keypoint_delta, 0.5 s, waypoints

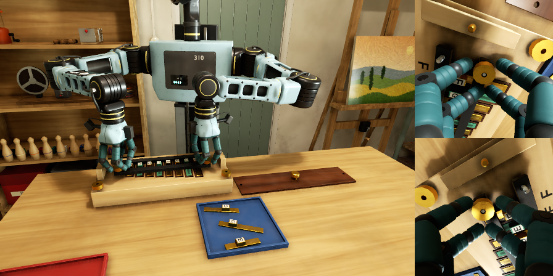R -244 359 623, 0 100 0, 28 0 96, 26, tips 18 -20 131, 19 21 131, -19 9 127, -19 -7 127. L -5 359 670, 0 100 0, 48 0 -88, 26, tips 18 21 131, 19 -21 131, -19 -7 127, -19 9 127. Base. Camera 442, 0 40 92, 100 -1 0

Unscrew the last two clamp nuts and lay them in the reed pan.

R493500501499501496501501505t500499500i500502500m500511503r500486504 L505500502502501497497501505t500501500i500498500m500486504r500512503 B500500500
